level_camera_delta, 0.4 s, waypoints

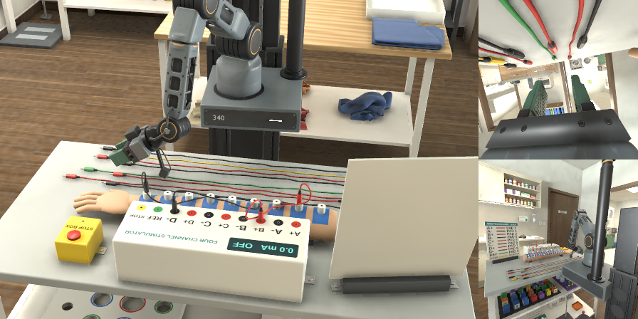R -328 961 1505, -84 52 14, -17 -1 -99, 44. Base. Camera 1035, 0 54 84, 100 0 0

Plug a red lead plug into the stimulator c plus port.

R500511500502500499500 B500500500
